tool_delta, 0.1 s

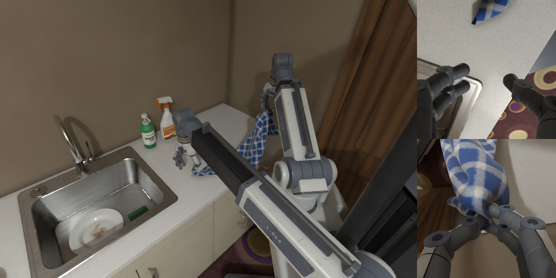R 279 492 886, -2 98 20, -66 -16 73, 0, tips 0 -6 145, 12 6 148, -12 3 146. L -93 637 655, 0 100 0, 87 0 -50, 40, tips 0 29 145, 12 -28 146, -12 -28 146. Camera 1675, 0 60 80, 100 1 0

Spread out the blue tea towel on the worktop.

R500500500t500533477i500471482m500475485 L522497512501501519501t500500500i500500500m500500500
